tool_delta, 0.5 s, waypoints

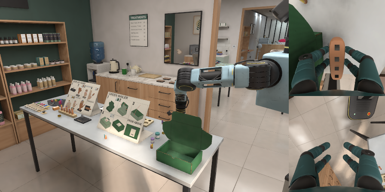R 828 401 1350, 0 100 0, -83 0 -56, 31, tips 19 -24 131, 19 24 131, -19 24 131, -19 -24 131. L 217 606 1140, 0 100 0, 54 0 84, 32, tips 19 24 131, 19 -24 131, -19 -25 131, -19 24 131. Base. Camera 1515, 0 30 95, 100 1 0

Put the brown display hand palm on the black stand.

R500500500500500500501t500500500i500500499m500500499r500500499 L500500500500500500480t500467484i500547470m500547470r500453470 B500500500
